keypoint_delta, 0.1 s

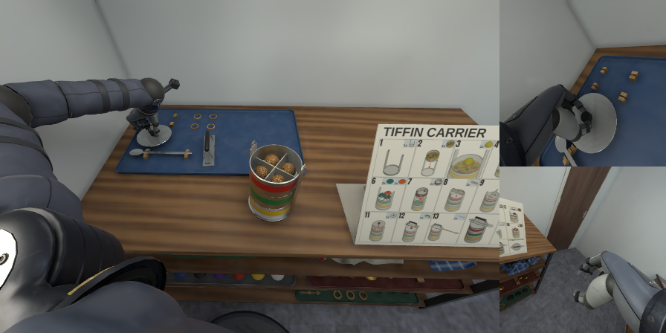R 556 219 -214, 18 94 30, 85 -30 43, 26, tips 15 26 124, 24 67 125, 6 67 125, -10 40 66, -21 39 59. L -354 504 612, 0 100 0, 85 0 -52, 9, tips 15 -30 124, 16 -63 125, 6 -44 65, -10 -41 58, -21 -40 53. Head 30 49. Camera 542, 0 75 66, 100 0 0

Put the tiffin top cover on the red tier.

R500500499501500501500500501t500500500i500499500m500500501r500500500l500500500 L524471487491500504507500497t501488496i502512496m500500498r499499499l500499499
